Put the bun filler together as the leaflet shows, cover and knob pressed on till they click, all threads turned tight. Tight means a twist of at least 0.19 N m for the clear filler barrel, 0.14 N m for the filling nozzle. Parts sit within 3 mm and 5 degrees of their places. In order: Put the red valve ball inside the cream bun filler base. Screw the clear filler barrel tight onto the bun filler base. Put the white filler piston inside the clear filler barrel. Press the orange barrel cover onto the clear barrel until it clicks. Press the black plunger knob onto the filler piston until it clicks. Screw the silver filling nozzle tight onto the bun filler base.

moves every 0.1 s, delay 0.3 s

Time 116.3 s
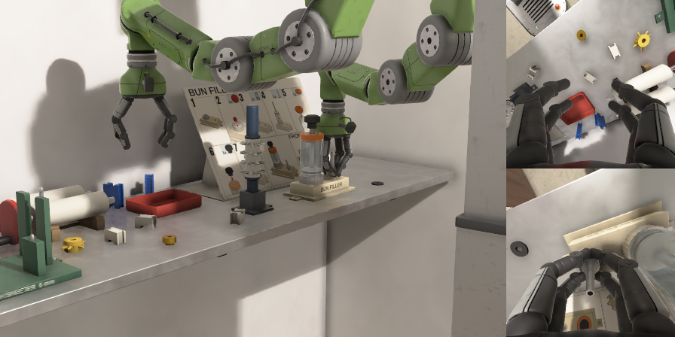C512 R551607741500600500405500469000t519494645i518504646m482505646r482495645e583544670 L445571646500600500404500474061t518538647i518462647m482463647r482537647e498528593

hold
R501497499
Rm500473482
Rt500519489m500474482r500526484
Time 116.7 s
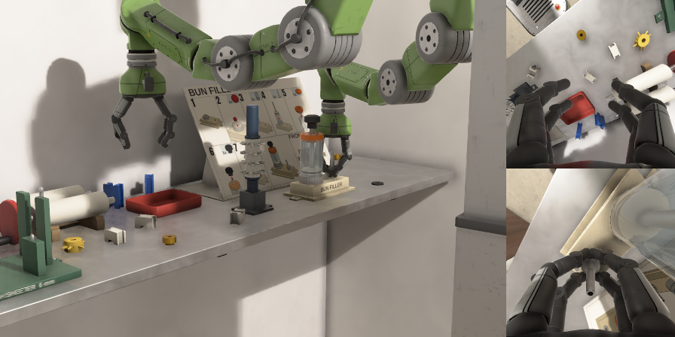C512 R551607741500600500400500506000t519494645i518504646m482502645r482496644e583544670 L445571646500600500404500474061t518538647i518462647m482463647r482537647e498528593

Rt500513493i500479488m500482489r500518490
R501498499500499500500t499501498i500496496m500498497r500503498
R501498499500498500500t499492501i500509501m500511502r500491502
R501497499500496500500t499492501i500511501m500512502r500489502
R501497500500484500500i500511502m500513503r500488503
R500498500500470500500i500509501m500511502r500493501
R500499500500455500500m500504500r500498500
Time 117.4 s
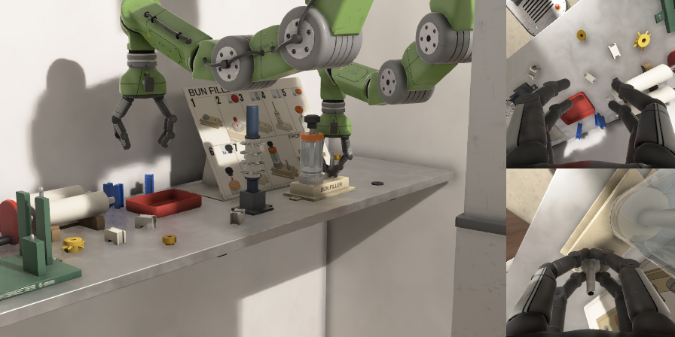C512 R551607741500600500400500503006t518488646i518510646m482508645r482491646e583544670 L445571646500600500404500474061t518538647i518462647m482463647r482537647e498528593

R500499499500445500500i500501500m500499500r500501500
R501499498501441500500i500497500r500501500
R501499498501440500500
R501499498500439500500
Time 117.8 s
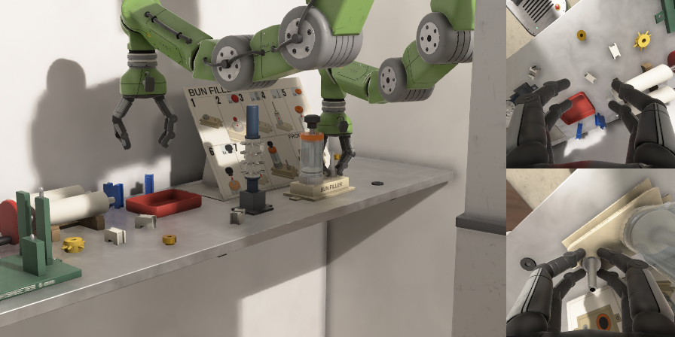C512 R551607742500600500415500447016t518486646i518518647m482517647r482485647e583542671 L445571646500600500404500474061t518538647i518462647m482463647r482537647e498528593

R501499499500439500500
R500499499500440500500
R500499499501440500500
R500499498501439500500
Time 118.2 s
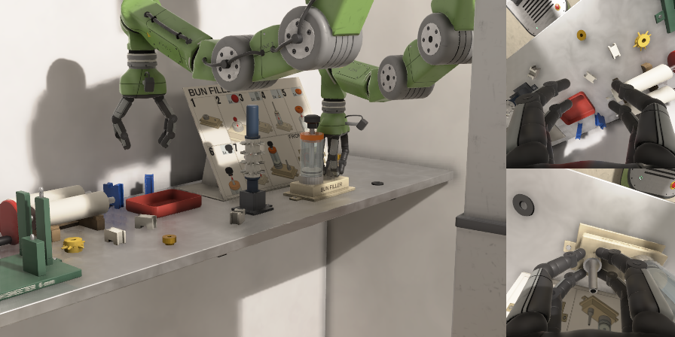C512 R551607742500600500476500403013t518486646i518515647m482515647r482485647e583541671 L445571646500600500404500474061t518538647i518462647m482463647r482537647e498528593

R501499498500439500500
R501498499500439500500
R501498499501440500500
R501499498501440500500
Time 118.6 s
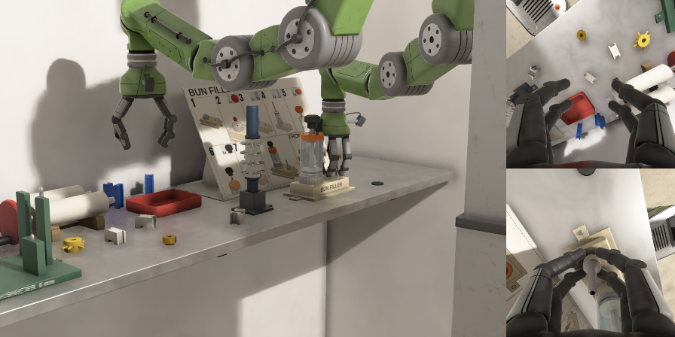C512 R551607742500600500559501419013t518486646i518515647m482515647r482485647e583539671 L445571646500600500404500474061t518538647i518462647m482463647r482537647e498528593

R500499498500441500500
R499499498500449500500
R499499498500461500500
R500499497500477500500
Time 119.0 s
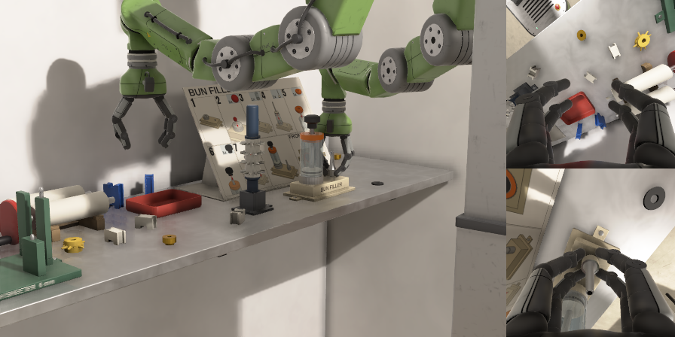C512 R551607742500600501600500493013t518486646i518515647m482515647r482485647e583537671 L445571646500600500404500474061t518538647i518462647m482463647r482537647e498528593

R500499498
hold
hold
Rt500502500i500496500m500497500r500503500
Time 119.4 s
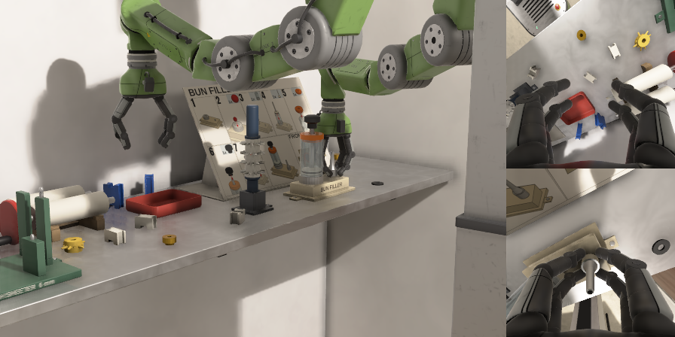C512 R551607741500600500592500540013t518486646i518515647m482515647r482485647e583536671 L445571646500600500404500474061t518538647i518462647m482463647r482537647e498528593

R500499499501501500500t500504500i500494500m500494500r500506500
R500499499501502500500t500504500
R501498499500502500500t500504501i500494500m500494500r500506500
R501498499t500504500i500494499m500499499r500500499
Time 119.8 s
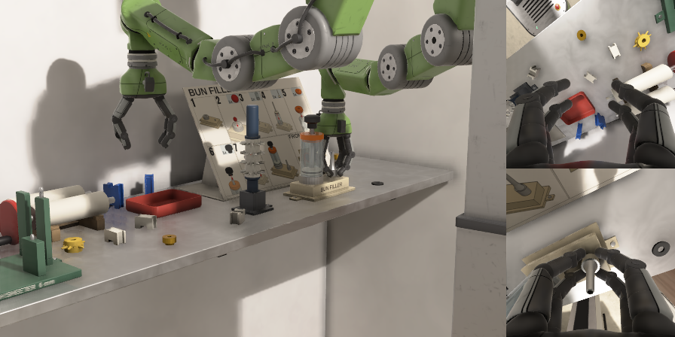C512 R551607741500600500592500539009t518487646i518512647m482512647r482488647e583536671 L445571646500600500404500474061t518538647i518462647m482463647r482537647e498528593

R500499499500501500500t500505500
Rt500505498i500493497m500492497r500509497
R500499499500504500500t500511494i500483491m500480491r500520491
R501498498500516500500t500515491i500477487m500474487r500526487
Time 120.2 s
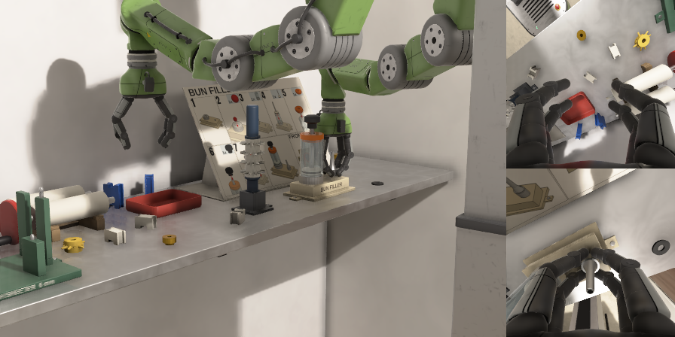C512 R551607741500600500593500537000t518492647i518507647m482511647r482489647e583536671 L445571646500600500404500474061t518538647i518462647m482463647r482537647e498528593

R500498499500530500500t500516491i500476486m500475487r500524487
R500497499500544500500t499511494i500481489m500481490r500519490
R500497499501554500500t499512494i500480488m500480489r500519489e499502501
R500497499501559500500t499515492i500476485m500477485r500523486
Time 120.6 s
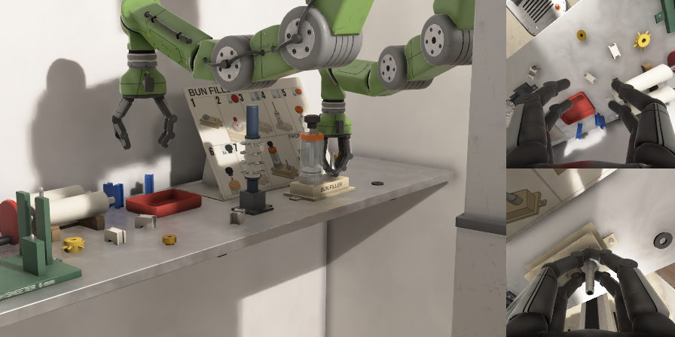C512 R551607741500600500600500508000t519497644i518503645m482503645r482497644e583537671 L445571646500600500404500474061t518538647i518462647m482463647r482537647e498528593

R500497499500561500500t499517491i500473483m500474483r500526484
R500497499500561500500t499518490i500472482m500473482r500527483
R500497499500560500500i500472481m500472482
R500497499500560500500t499518489i500471481r500527482
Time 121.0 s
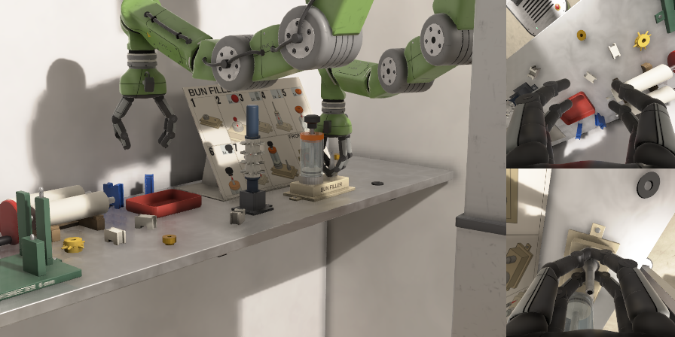C512 R551607741500600500579500439000t520497645i518503645m482503645r482498645e583538670 L445571646500600500404500474061t518538647i518462647m482463647r482537647e498528593

R500498499500561500500
R500498499500561500500
R501497499500560500500i500470480m500471481
R501498499500560500500
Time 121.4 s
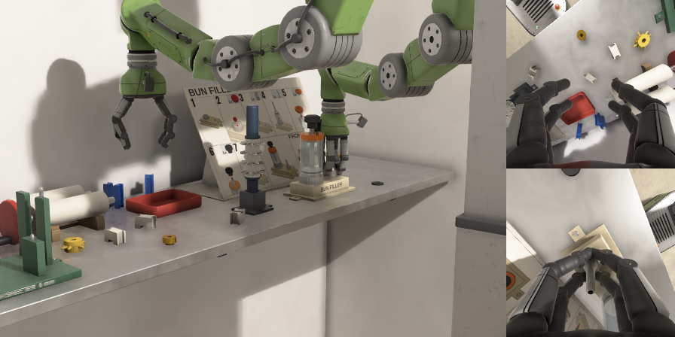C512 R551607741500600500493500400000t520498644i518504646m482504646r482498645e583541670 L445571646500600500404500474061t518538647i518462647m482463647r482537647e498528593

R500498499500560500500
R500498498500560500500
R500497498500559500500
R500498499500551500500
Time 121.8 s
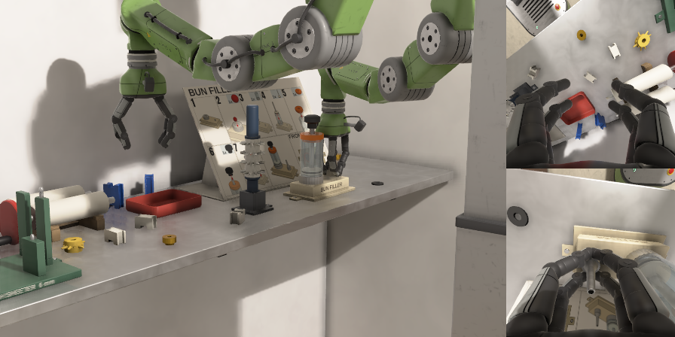C512 R551607741499600500426500432000t520498644i518504646m482504646r482498645e583543670 L445571646500600500404500474061t518538647i518462647m482463647r482537647e498528593

R500498498500539500500
R500497498500522500500
R500498499500509500500t498515492i500473483m500474484r500524485
Rt498512494i500476486m500478487r500521488
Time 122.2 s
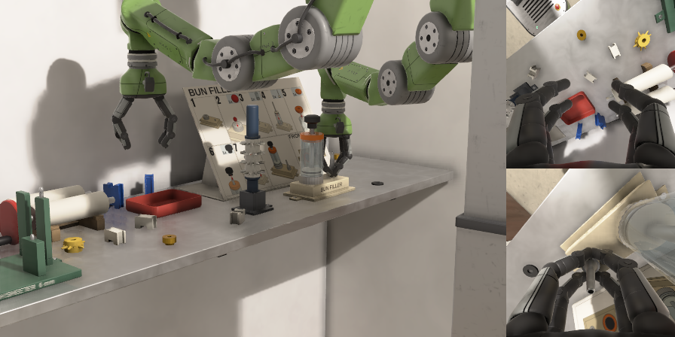C512 R551607741500600500400500498000t520498644i518504646m482503646r482498645e583544670 L445571646500600500404500474061t518538647i518462647m482463647r482537647e498528593

Rt498515492i500473483m500475485r500524486
Rt499515491i500472482m500475483r500525484
R501498498500499500500t499510494i500480487m500483489r500517489
R501498498500498500500t499498499i500497496m500499497r500501497
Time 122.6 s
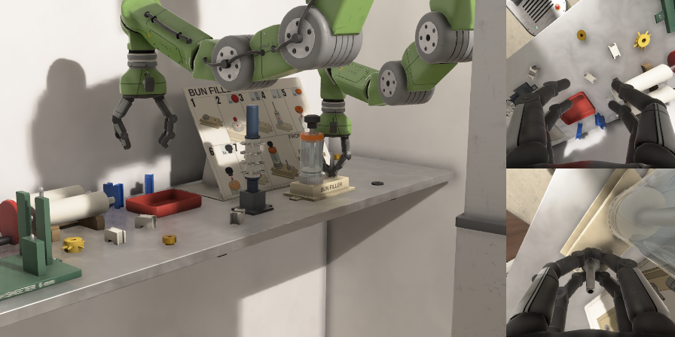C512 R551607741500600500400500506000t520498645i518504647m482503646r482497646e583544670 L445571646500600500404500474061t518538647i518462647m482463647r482537647e498528593

Rt499489502i500509500m500510501r500490501
R501497499501496500500t499487503i500511501m500513502r500488502
R501497499501485500500t498487503i500512502m500513503r500487503
R502498499500470500500t499492501i500509501m500510502r500491502
R502500499500455499500t500499500i500504500m500503500r500498500
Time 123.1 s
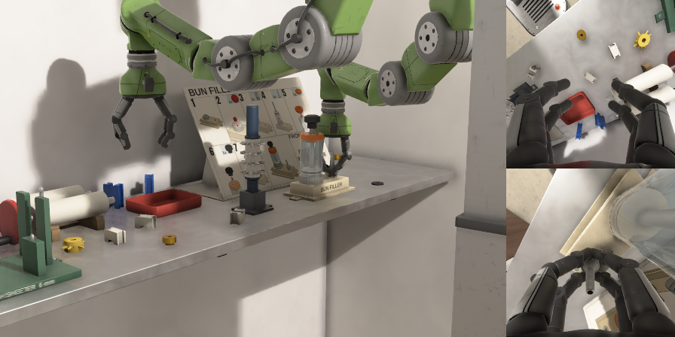C512 R551607741500600500400500504000t519492645i518507645m482506644r482494645e583544670 L445571646500600500404500474061t518538647i518462647m482463647r482537647e498528593

R501500500500446500500t500502500i500499500m500499500r500501500
R500500499500441500500t500503500
R500499499500440500500
R500499498500439500500r500501500
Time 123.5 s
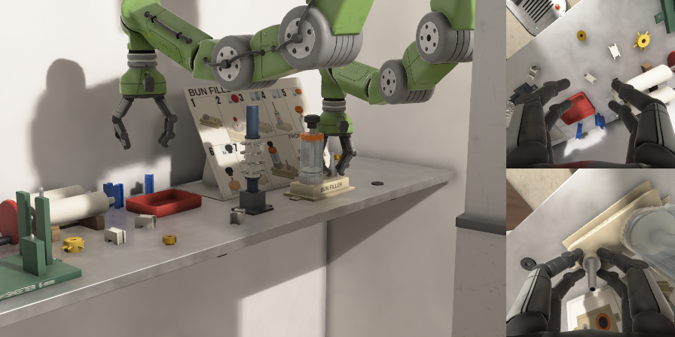C512 R551607742500600500415500447017t518484647i518517647m482516646r482484647e583543671 L445571646500600500404500474061t518538647i518462647m482463647r482537647e498528593

R500498498501439500500i500499500
R501498498501439500500
R501499498500440500500
R500499499500440500500
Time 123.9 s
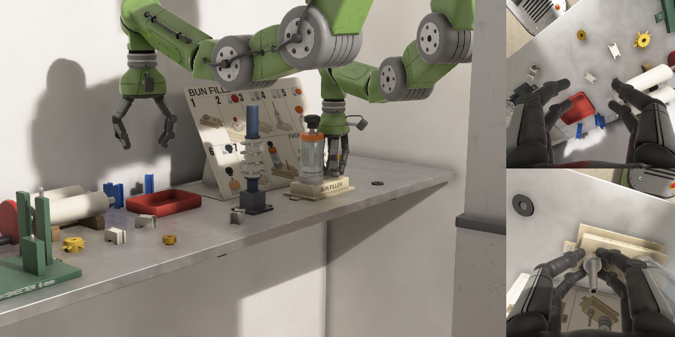C512 R551607742500600500476500403014t518485647i518515647m482515647r482485647e583542671 L445571646500600500404500474061t518538647i518462647m482463647r482537647e498528593

R500499499501440500500
R500499498501439500500
R501499498500439500500
R501498499500439500500
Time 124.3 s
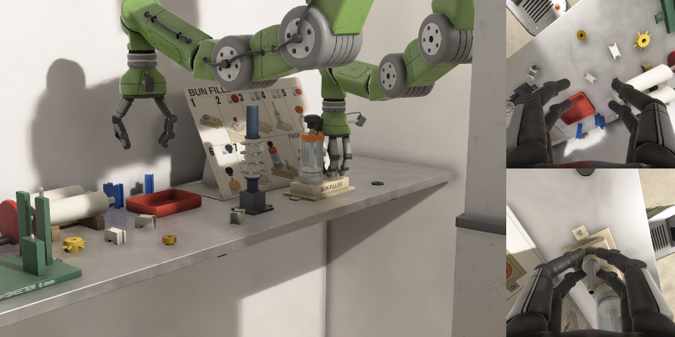C512 R551607742500600500559500419013t518485647i518515647m482515647r482486647e583540671 L445571646500600500404500474061t518538647i518462647m482463647r482537647e498528593

R501499499500441500500
R500499498501450500500
R499499497501461500500
R499499497500477500500
